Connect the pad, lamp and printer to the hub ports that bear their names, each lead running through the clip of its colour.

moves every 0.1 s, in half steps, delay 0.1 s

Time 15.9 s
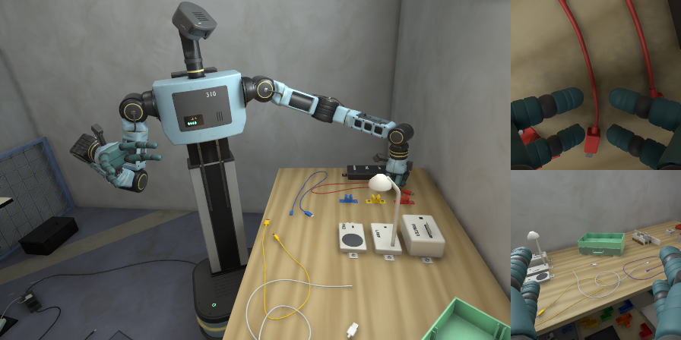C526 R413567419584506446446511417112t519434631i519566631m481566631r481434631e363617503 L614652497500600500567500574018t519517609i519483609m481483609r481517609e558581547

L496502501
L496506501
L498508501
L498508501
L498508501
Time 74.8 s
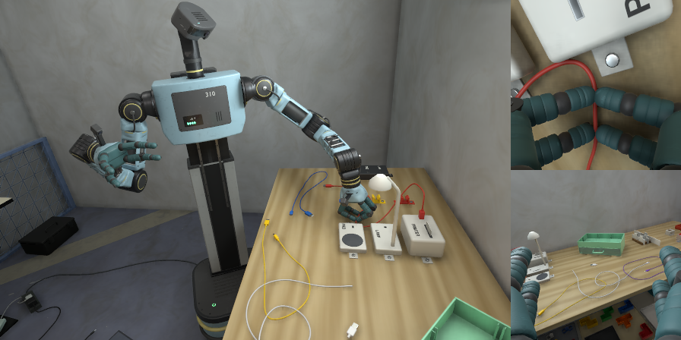C526 R412567419584506446446511417112t519434631i519566631m481566631r481434631e363617503 L567654457517598488421521557000t519506610i519492612m481492611r481508610e548597539

Lt500489490i500519482m500518483r500483485
L500502500t500488490i500519482m500519483r500482485
L499496503t500489491
L499486503t500490492i500518484
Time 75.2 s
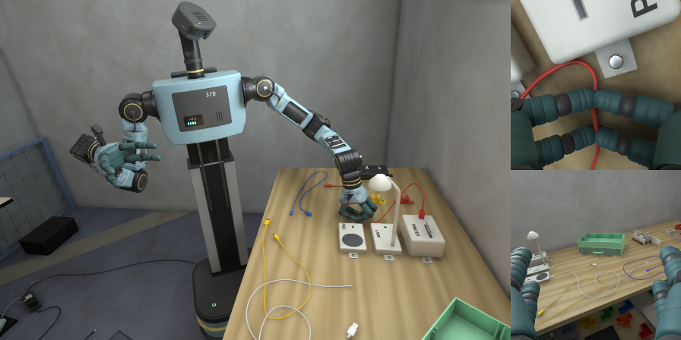C526 R413567419584506446446511417112t519434631i519566631m481566631r481434631e363617503 L567655457517598488420521557000t519505607i519494609m481494608r481506607e548597539

L501476504
L509466505
L514462507
L516466509
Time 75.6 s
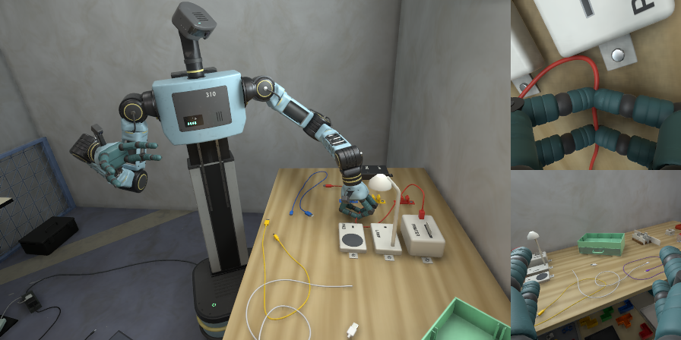C526 R413567419584506446446511417112t519434631i519566631m481566631r481434631e363617503 L568652457517598488420521557000t519505607i519494609m481494609r481505608e549596540

L516472507
hold
hold
L501496502
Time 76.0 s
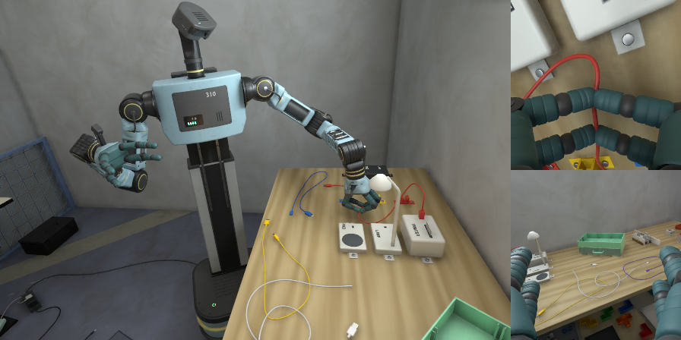C526 R413567419584506446446511417112t519434631i519566631m481566631r481434631e363617503 L571647458517598488420521557000t519505607i519494609m481494609r481505608e550594541

hold
hold
hold
hold
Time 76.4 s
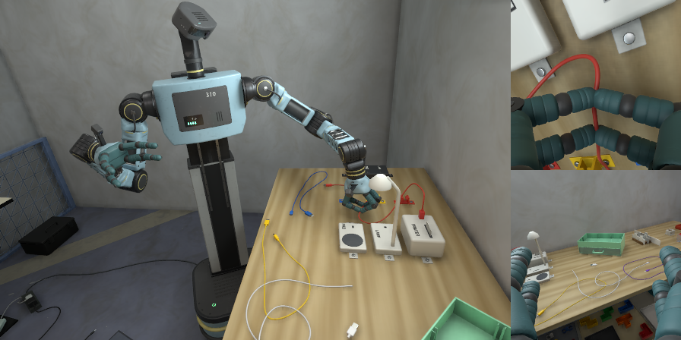C526 R413567419584506446446511417112t519434631i519566631m481566631r481434631e363617503 L571647458517598488420521557000t519505607i519494609m481494609r481505608e550594541

hold
hold
hold
hold
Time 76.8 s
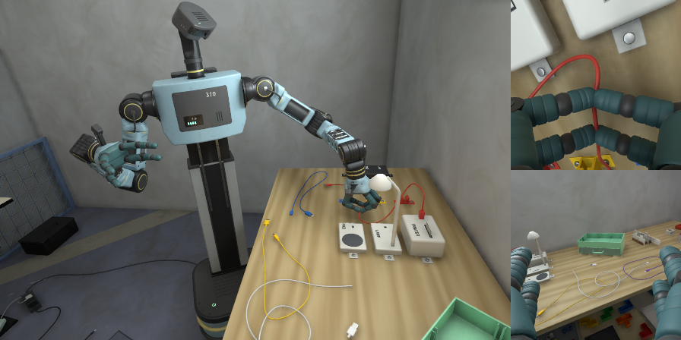C526 R413567419584506446446511417112t519434631i519566631m481566631r481434631e363617503 L571647458517598488420521557000t519505607i519494609m481494609r481505608e550594541

L506494509499498498500
L513488516497494497500
L531478533495488493500
L543470547492484490500
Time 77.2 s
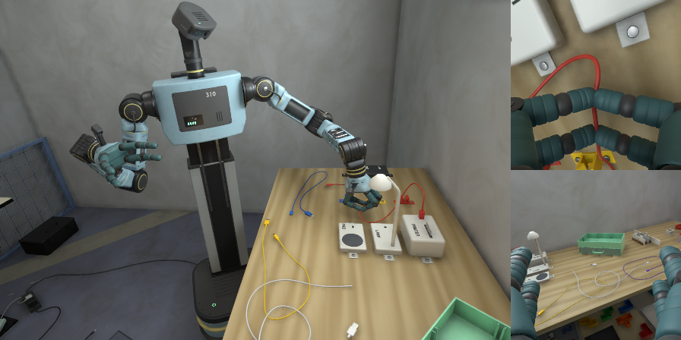C526 R413567419584506446446511417112t519434631i519566631m481566631r481434631e363617503 L572646459518598487420522555000t519505607i519494609m481494609r481505608e551593542

L562460563490478487500
L575456573488474486500
L590460574488470486500
L600470566490466487500
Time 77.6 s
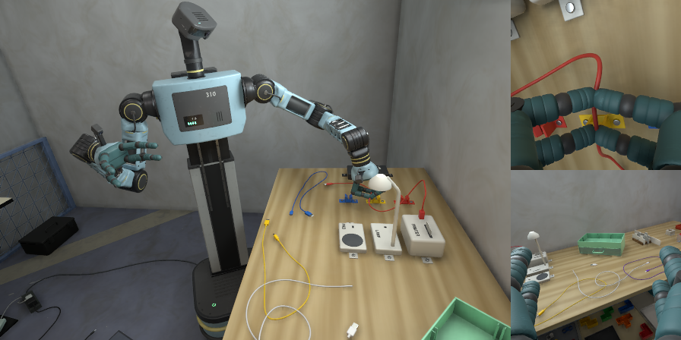C526 R413567419584506446446511417112t519434631i519566631m481566631r481434631e363617503 L583640470527595484415531543000t519504607i519494609m481494609r481505608e553588552

L609488551495466487500
L614506536500468489500
L608518523501474493500
L596522513505480496500
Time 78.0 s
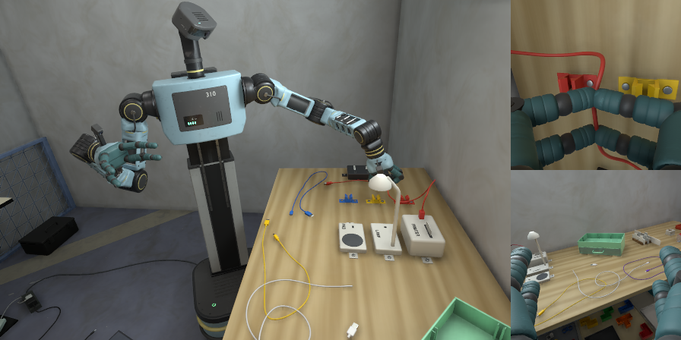C526 R413567419584506446446511417112t519434631i519566631m481566631r481434631e363617503 L602639478535593487411537525000t519504607i519494609m481494609r481505608e554586556

L571520506504488499500
L548514502504494499500
L526508500
hold
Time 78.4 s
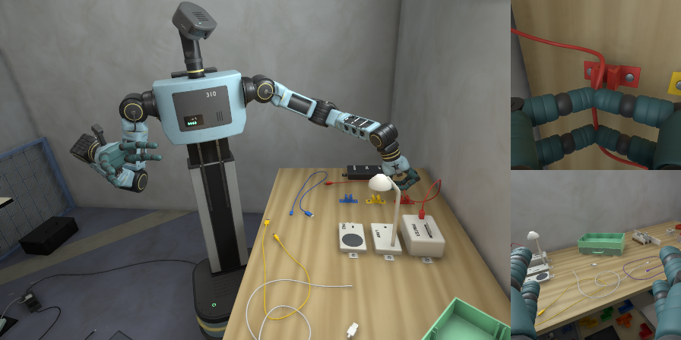C526 R413567419584506446446511417112t519434631i519566631m481566631r481434631e363617503 L614642479536593492409537520000t519504607i519494609m481494609r481505608e555586550

hold
hold
hold
hold
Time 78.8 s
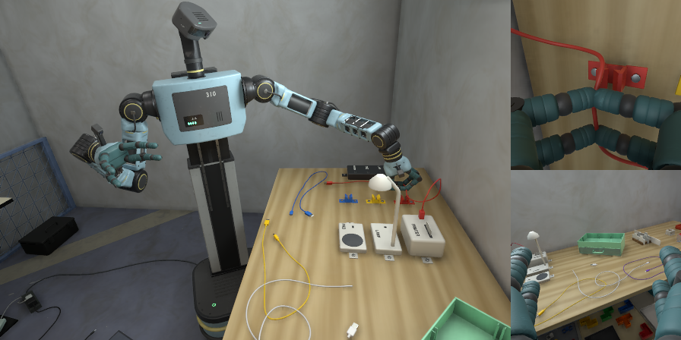C526 R413567419584506446446511417112t519434631i519566631m481566631r481434631e363617503 L615642479537593492410538520000t519504607i519494609m481494609r481505608e555586549

hold
L496496500
Le504494499
hold
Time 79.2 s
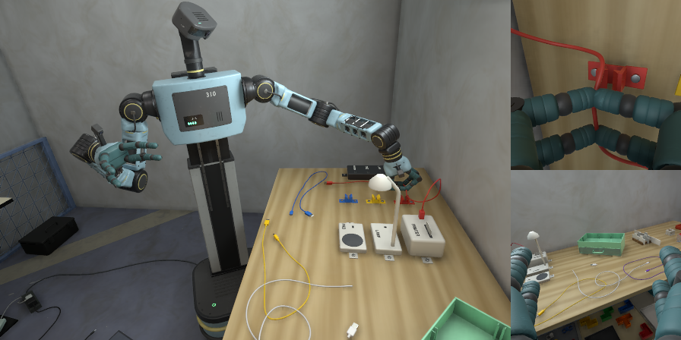C526 R413567419584506446446511417112t519434631i519566631m481566631r481434631e363617503 L615642479537593492410538520000t519504607i519494609m481494609r481505608e555586549

hold
hold
hold
hold
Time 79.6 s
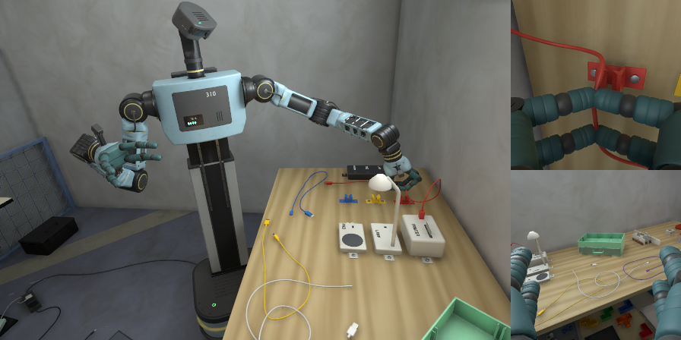C526 R413567419584506446446511417112t519434631i519566631m481566631r481434631e363617503 L614642478537593492410538520000t519504607i519494609m481494609r481505608e556585549

hold
hold
hold
hold
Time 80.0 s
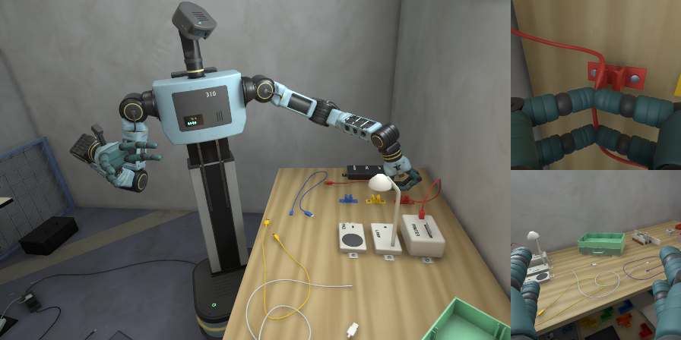C526 R413567419584506446446511417112t519434631i519566631m481566631r481434631e363617503 L614642479537593492410538520000t519504607i519494609m481494609r481505608e556585549

hold
L497504497500498500500
L494512491
L494524485
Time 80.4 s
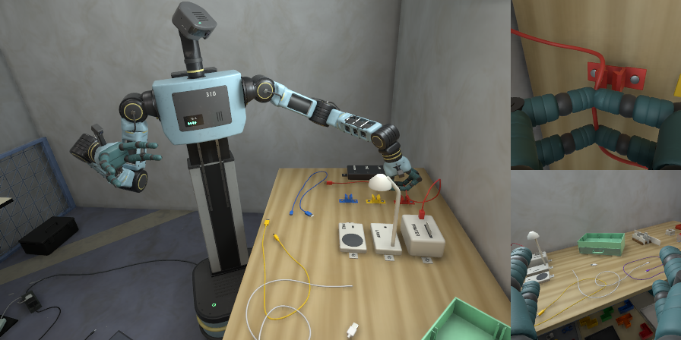C526 R413567419584506446446511417112t519434631i519566631m481566631r481434631e363617503 L614643478537593492409538520000t519504607i519494609m481494609r481505608e556585549

L493532481
L493534483
L494532490
L496530495
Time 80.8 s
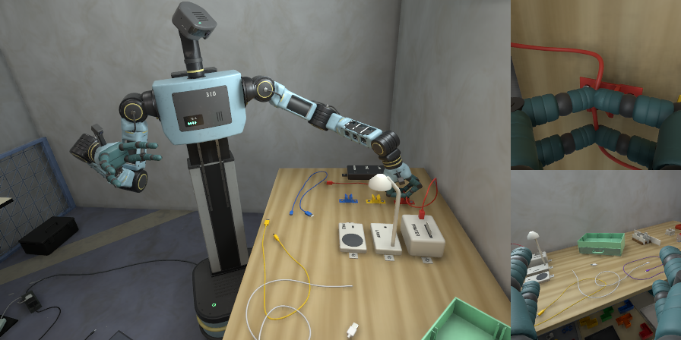C526 R413567419584506446446511417112t519434631i519566631m481566631r481434631e363617503 L614648475537593493409537519000t519504607i519494609m481494609r481505608e554588545

L496526501
L494522502
L494516502t500492495i500515488m500513489r500488490
L493512503t500494497i500512491m500511492r500491493
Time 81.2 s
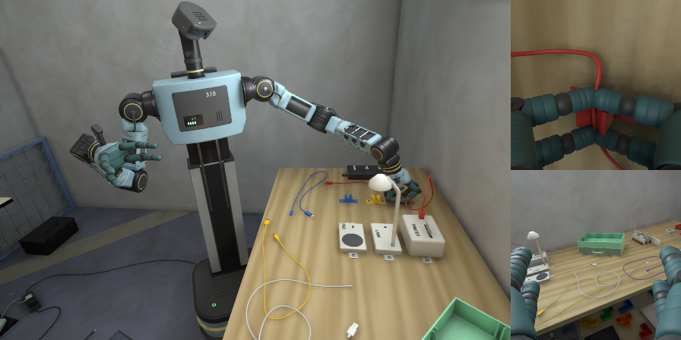C526 R413567419584506446446511417112t519434631i519566631m481566631r481434631e363617503 L613652475537593492409538519000t519504607i519494609m481494609r481505608e553589543

L493510503t500493495i500513489m500512490r500489491
Lt500492494i500515487m500514489r500488490
Lt500491492i500517484m500516486r500486488
Lt500490492i500518483m500517485r500485487
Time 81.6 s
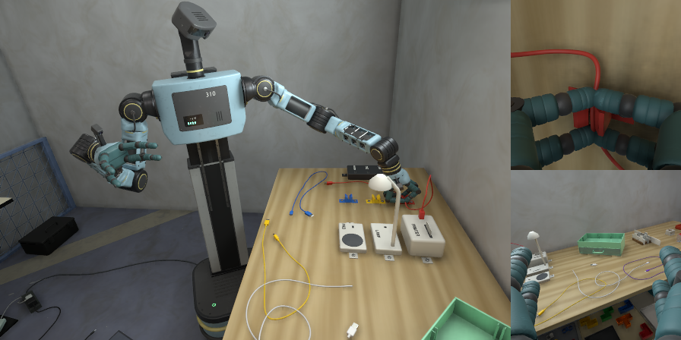C526 R413567419584506446446511417112t519434631i519566631m481566631r481434631e363617503 L613652475537593492409538519000t519505607i519494610m481494608r481505607e553590543

hold
hold
Lr500486487
hold
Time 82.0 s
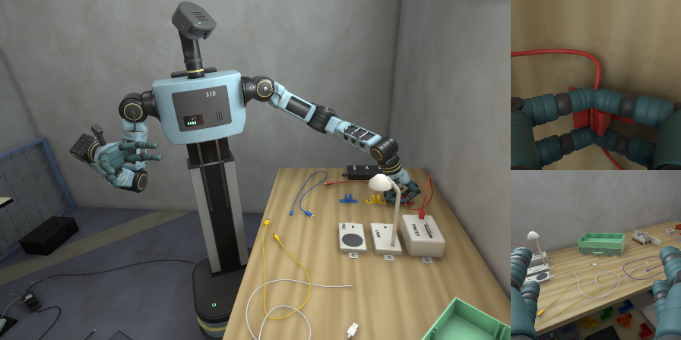C526 R413567419584506446446511417112t519434631i519566631m481566631r481434631e363617503 L613652475537593492409538519000t519504607i519494609m481494608r481504607e553590543

hold
hold
hold
hold
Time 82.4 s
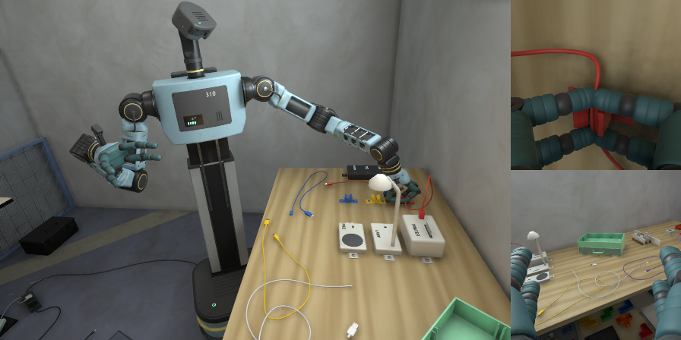C526 R413567419584506446446511417112t519434631i519566631m481566631r481434631e363617503 L613652475537593492409538519000t519504607i519494609m481494608r481504607e553590543

hold
hold
hold
hold
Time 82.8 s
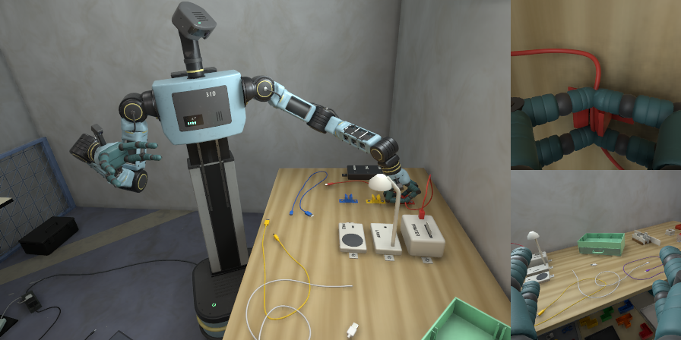C526 R413567419584506446446511417112t519434631i519566631m481566631r481434631e363617503 L613652475537593492409538519000t519504607i519494609m481494608r481504607e553590543

hold
hold
hold
hold
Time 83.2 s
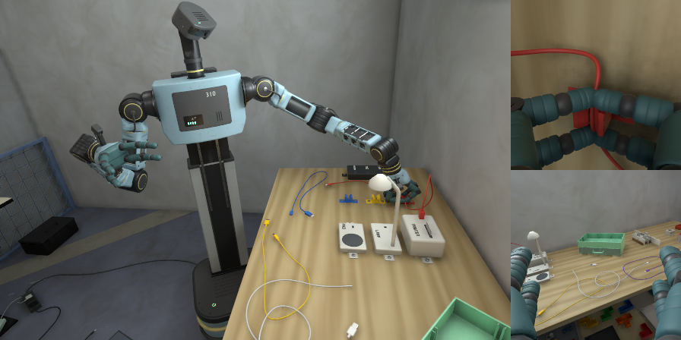C526 R413567419584506446446511417112t519434631i519566631m481566631r481434631e363617503 L613652475537593492409538519000t519504607i519494609m481494608r481504607e553590543

hold
hold
hold
hold
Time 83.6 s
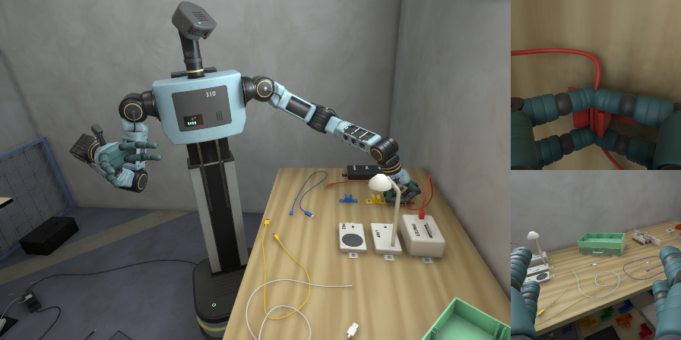C526 R413567419584506446446511417112t519434631i519566631m481566631r481434631e363617503 L613652475537593492409538519000t519504607i519494609m481494608r481504607e553590543

hold
hold
hold
hold
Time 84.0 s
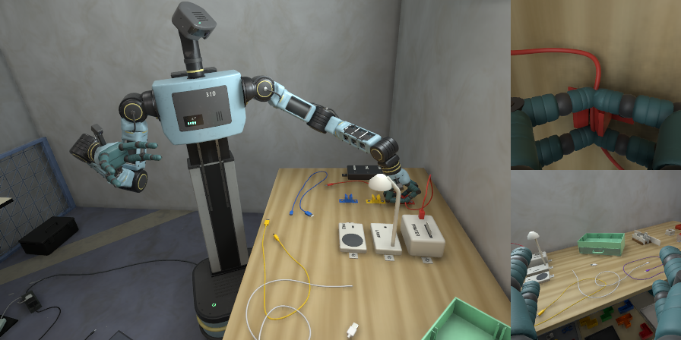C526 R413567419584506446446511417112t519434631i519566631m481566631r481434631e363617503 L613652475537593492409538519000t519504607i519494609m481494608r481504607e553590543

hold
hold
hold
hold
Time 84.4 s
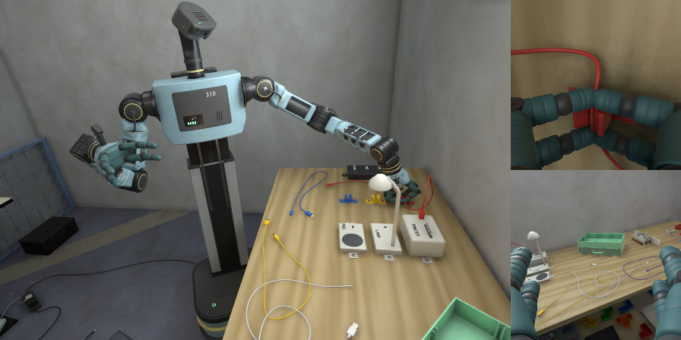C526 R413567419584506446446511417112t519434631i519566631m481566631r481434631e363617503 L613652475537593492409538519000t519504607i519494609m481494608r481504607e553590543

hold
hold
hold
hold
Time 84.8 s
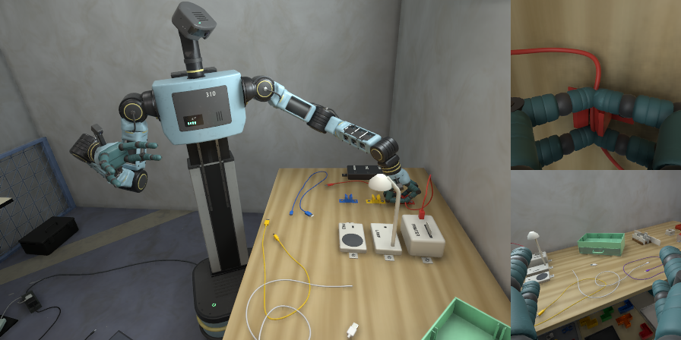C526 R413567419584506446446511417112t519434631i519566631m481566631r481434631e363617503 L613652475537593492409538519000t519504607i519494609m481494608r481504607e553590543

hold
L497508503
L499508503
L503508501
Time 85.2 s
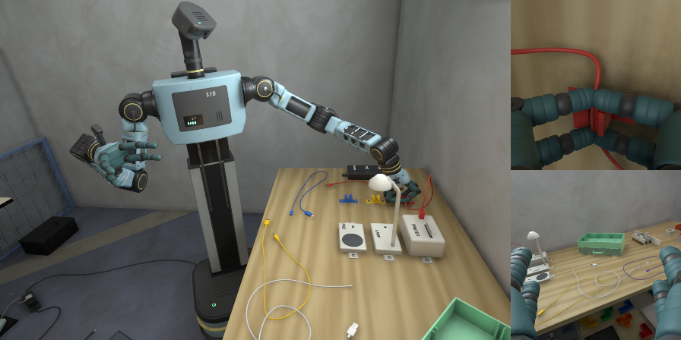C526 R412567419584506446446511417112t519434631i519566631m481566631r481434631e363617503 L613652475537593492409538519000t519504607i519494609m481494608r481504607e553590543

L505508502
hold
hold
hold
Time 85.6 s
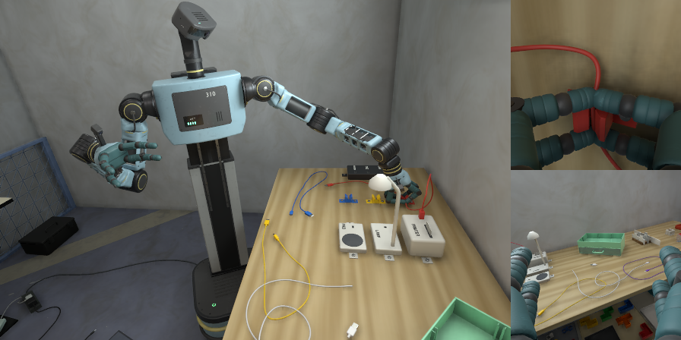C526 R413567419584506446446511417112t519434631i519566631m481566631r481434631e363617503 L614654475536593493409537520000t519504607i519494609m481494608r481504607e553590542

Lt500492495i500515488m500514489r500489491
Lt500494496i500512490m500511491r500491493
Lt500493495i500514488m500513490r500490491
Lt500492494i500515486m500515488r500488490
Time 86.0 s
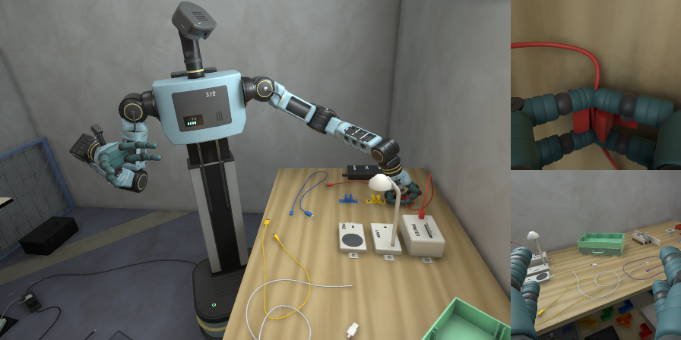C526 R413567419584506446446511417112t519434631i519566631m481566631r481434631e363617503 L614654475537593493409538520000t519505608i519494610m481494609r481505608e553590543

Lt500491493i500516485m500516487r500487488
L499498503t500490492i500517483m500517485r500486487
Li500518483m500517484r500485486
hold
